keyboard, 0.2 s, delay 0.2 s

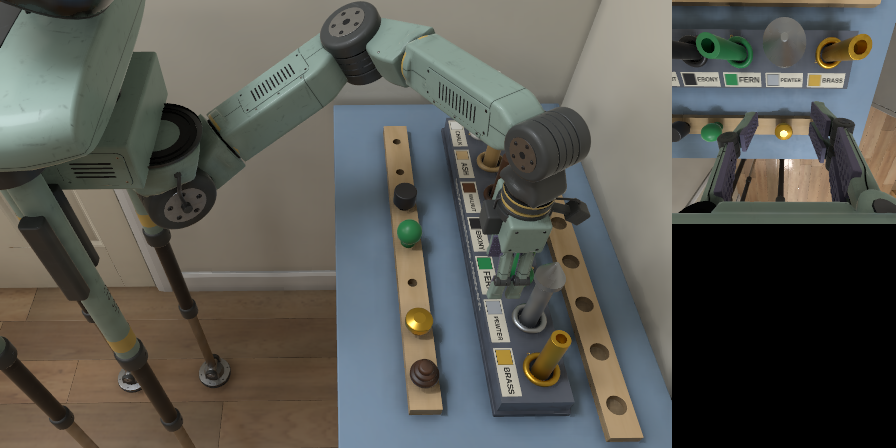R 237 702 479, 1 100 0, 2 0 -100, 61. Base. Camera 901, 0 78 62, 100 0 0

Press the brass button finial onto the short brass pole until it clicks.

> a33 f29 s1
